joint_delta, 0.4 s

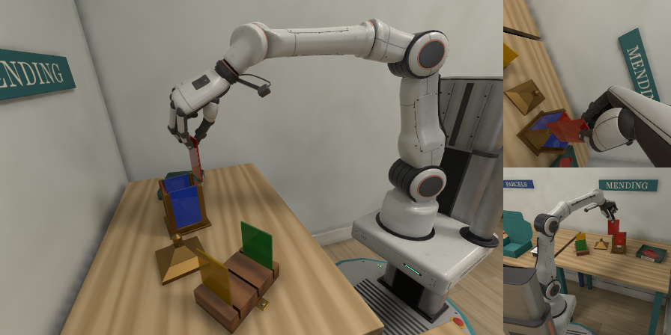R joints 26 7 82 -14 50 -52, 658 -306 294, 8 -47 -88, 100 7 5, 0, tips 22 57 177, 34 77 178, 10 77 178, -14 60 79, -31 59 72. Torso joints 347. Camera 804 326 473, -42 -81 -40, -88 48 -5

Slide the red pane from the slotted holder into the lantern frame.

R530533471497494497501t502524491i497488495m498487493r500500500l501500500
